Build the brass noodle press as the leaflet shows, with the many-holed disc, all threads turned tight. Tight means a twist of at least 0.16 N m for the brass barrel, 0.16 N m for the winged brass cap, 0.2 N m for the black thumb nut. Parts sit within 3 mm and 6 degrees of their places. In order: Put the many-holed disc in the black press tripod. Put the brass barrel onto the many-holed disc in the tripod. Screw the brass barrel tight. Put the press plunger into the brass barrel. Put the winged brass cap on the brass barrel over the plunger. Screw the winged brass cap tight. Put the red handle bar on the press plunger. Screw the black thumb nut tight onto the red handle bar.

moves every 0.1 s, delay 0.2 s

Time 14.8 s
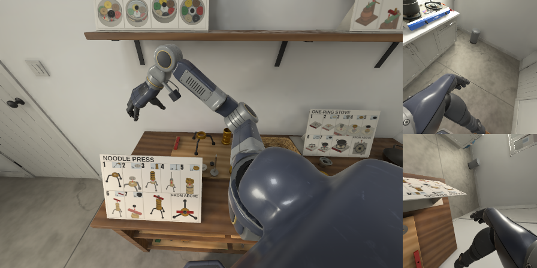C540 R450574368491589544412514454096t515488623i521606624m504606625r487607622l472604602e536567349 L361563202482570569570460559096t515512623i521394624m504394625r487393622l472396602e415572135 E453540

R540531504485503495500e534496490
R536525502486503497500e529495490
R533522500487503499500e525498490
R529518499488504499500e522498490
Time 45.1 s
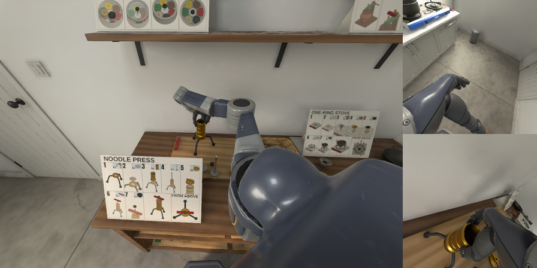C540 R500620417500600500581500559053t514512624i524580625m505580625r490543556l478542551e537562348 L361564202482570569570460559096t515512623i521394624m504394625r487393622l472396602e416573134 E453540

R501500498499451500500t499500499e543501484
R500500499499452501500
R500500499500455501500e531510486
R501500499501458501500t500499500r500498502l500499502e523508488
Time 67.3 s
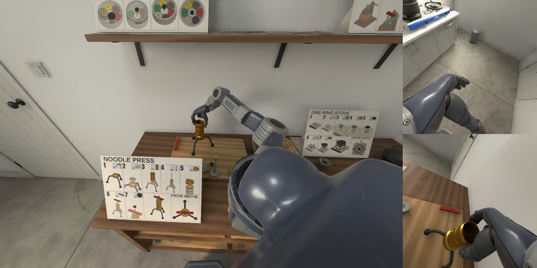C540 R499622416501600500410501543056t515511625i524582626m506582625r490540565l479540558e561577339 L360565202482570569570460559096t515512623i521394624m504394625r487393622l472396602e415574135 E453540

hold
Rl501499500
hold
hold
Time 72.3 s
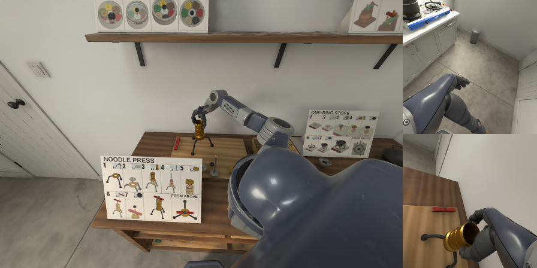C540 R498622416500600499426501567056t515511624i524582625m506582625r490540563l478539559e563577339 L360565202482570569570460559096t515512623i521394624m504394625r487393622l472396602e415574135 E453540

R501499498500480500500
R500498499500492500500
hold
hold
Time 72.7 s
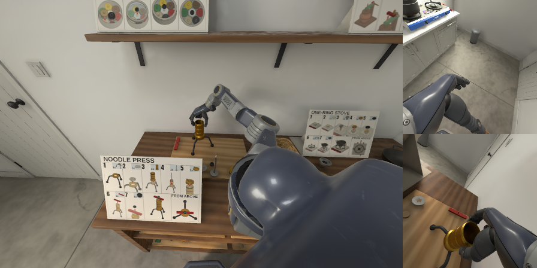C540 R498622415500600500402500520056t515511624i524582625m506582625r490540565l478539559e554576343 L360565202482570569570460559096t515512623i521394624m504394625r487393622l472396602e415574135 E453540

hold
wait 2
R500500499t500506500i500494500m501494500
Rt500501500i500499500m501499500
Rt501508499i500496500m500497500r500500499
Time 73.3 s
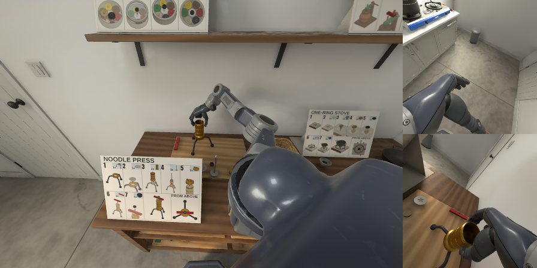C540 R498622415500600500402500519056t515511624i524582625m506582625r490540566l478539559e553576343 L360565202482570569570460559096t515512623i521394624m504394625r487393622l472396602e415574135 E453540

R500499499500502500500t501518497i499493499m500494498r500500497l501501498
R500499499500510500500t502528494i499487498m499488497
R500499499500519500500t502528494i499487498m500488497r500500497l501500497
R500499499501529500500t503529493i499485498m500486497r500500497l500500498e526499488
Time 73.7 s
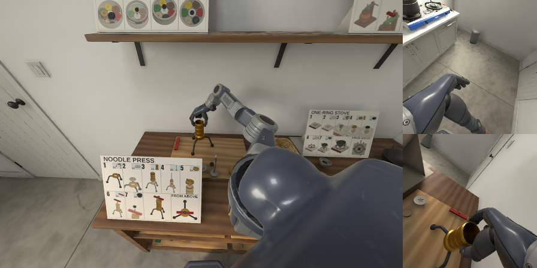C540 R498622415500600500402500520050t515515624i524579625m506579625r490540565l479539559e553576343 L360565202482570569570460559096t515512623i521394624m504394625r487393622l472396602e415574135 E453540

R500499499501537500500m500486497l500500498
R500500499500540501500r500500497l500500498
R500500499499539501500t503529493l500501498
R500500499499539500500r500501497l500501498e502492500
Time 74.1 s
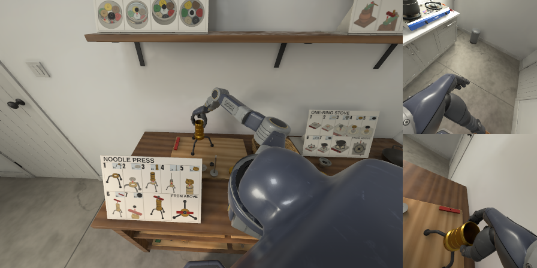C540 R498622416501600500418501558048t514516624i524578625m506578625r490540561l479540556e563576339 L360564202482570569570460559096t515512623i521394624m504394625r487393622l472396602e415574135 E453540

R499500499500540500500
R499500499500534500500l500501498
R500500500500527500500t505529493r499501498
R500500500500523500500
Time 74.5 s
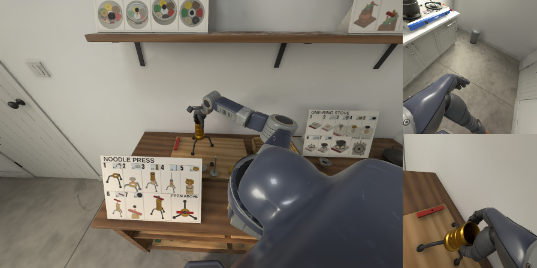C540 R498622415500600500465500594047t513516624i524578625m506578625r491541558l479541553e565572338 L360565202482570569570460559096t515512623i521394624m504394625r487393622l472396602e415574135 E453540

R500501500500520500500
R500501500499519500500
R500501500499520500500e484495508
R500501500499520499500
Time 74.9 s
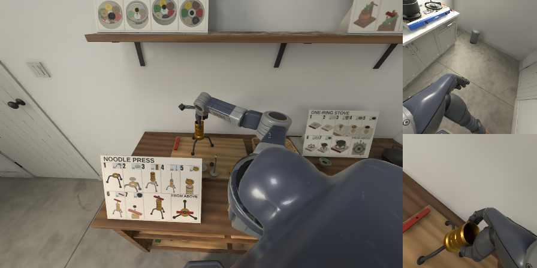C540 R497622416500600500500500600047t513516624i524577625m506578625r490542556l478541552e561571341 L360565202482570569570460559096t515512623i521394624m504394625r487393622l472396602e415574135 E453540

R500501500500519499500
R500501500500519500500t507530493r500501499l500500499
R501501500499519500500
R501501500499513500500
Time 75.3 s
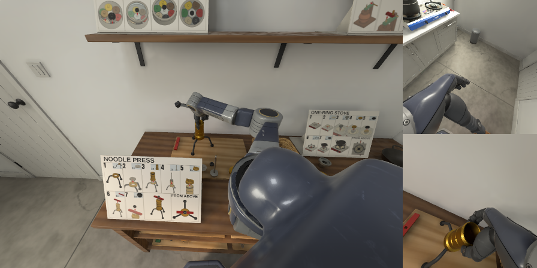C540 R497622416500600500528500596047t512516624i524577625m506578625r490542556l478541552e555569344 L360565202482570569570460559096t515512623i521394624m504394625r487393622l472396602e415574135 E453540

hold
Rt510530493i497486497
hold
hold
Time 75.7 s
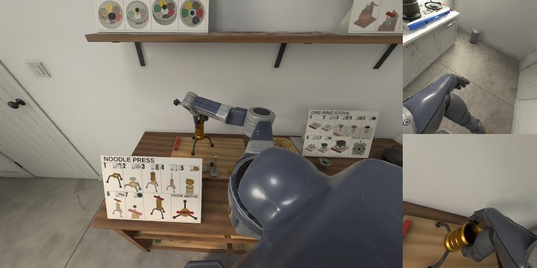C540 R498622416500600500544500590047t511516624i525577625m506578625r490543555l478542551e551570345 L360565202482570569570460559096t515512623i521394624m504394625r487393622l472396602e415574135 E453540

R501501499499506500500
R501502499499511500500t511530493e488497504
R500502500499513500500
R500502499500512500500
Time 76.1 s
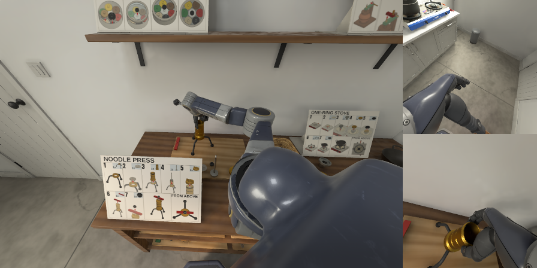C540 R497622416500600500546500589047t512516624i524577625m506578625r490543555l478542551e550570346 L360565202482570569570460559096t515512623i521394624m504394625r487393622l472396602e415574135 E453540

R501502499500508500500
hold
hold
hold
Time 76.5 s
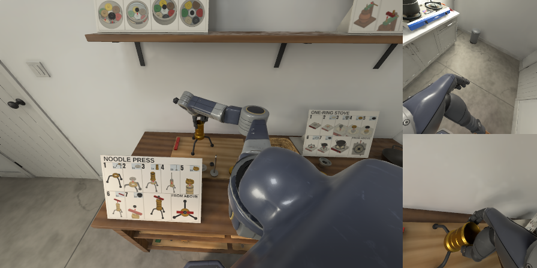C540 R498622416500600501559500581047t513516624i524577625m506578625r490543555l478542551e546569347 L360565202482570569570460559096t515512623i521394624m504394625r487393622l472396602e415574135 E453540

hold
R500502500499506500500t511530493
R500502500499511500500
R501502499499513500500
R501502499499512500500
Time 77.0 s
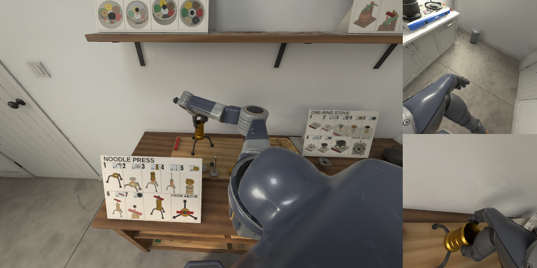C540 R497622416500600500561500579047t513516624i524577625m506578625r490543555l478542551e544569347 L360564202482570569570460559096t515512623i521394624m504394625r487393622l472396602e415574135 E453540

R502502498499508500500
R502502498t513530493
R502502498499503500500
hold
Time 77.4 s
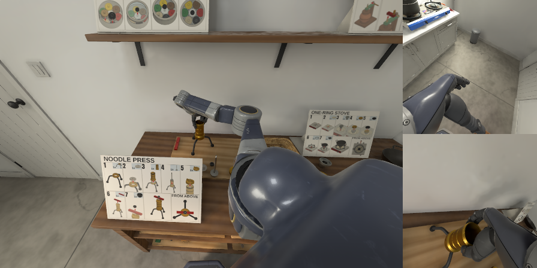C540 R497622416500600500571500570047t512516624i525577625m507579625r490543555l478542551e541569348 L360565202482570569570460559096t515512623i521394624m504394625r487393622l472396602e416574135 E453540

hold
R502499498t513535490i496484497m499482495
R502496498t514544484i496479495m499478493
R503494495t512545483i496478495
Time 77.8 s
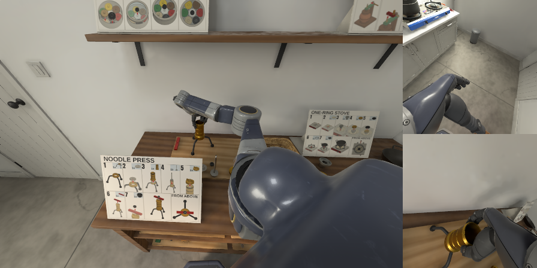C540 R497622416500600500572500570047t513516624i525577625m507579625r490543555l478542551e540569348 L361565202482570569570460559096t515512623i521394624m504394625r487393622l472396602e415574135 E453540

R504492492t507545483
R506491488t499544484i498476494
R507492485t496543484e511495498
R507494482t494543484
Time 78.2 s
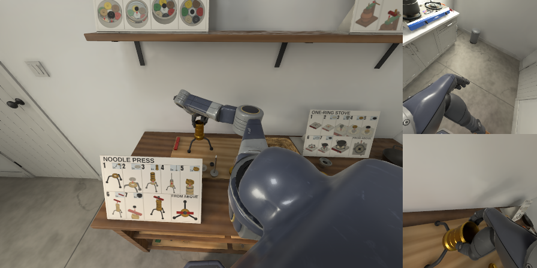C540 R498621413500600499573500569045t527517624i522578625m505576625r490543555l478542551e542569347 L361564202482570569570460559096t515512623i521394624m504394625r487393622l472396602e416574134 E453540

R507493481
R507494482t494544484
R506495484
R506497485
